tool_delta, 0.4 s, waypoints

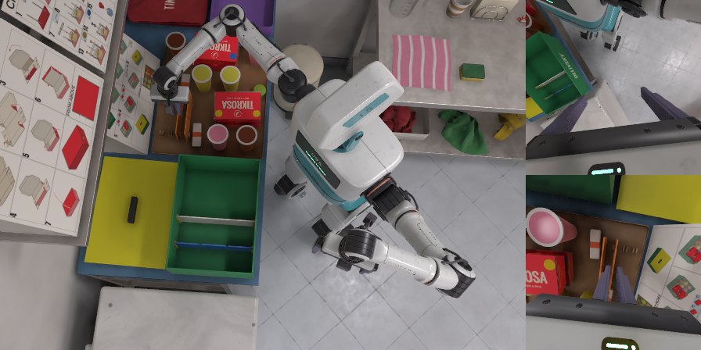R -280 1695 761, 0 100 0, -100 0 6, 14. L 245 1341 167, 0 100 0, 92 0 -39, 128. Base. Camera 1836, 3 96 29, 100 -3 0

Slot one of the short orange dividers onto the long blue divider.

R500500578500500500500 L500500500 B500500500
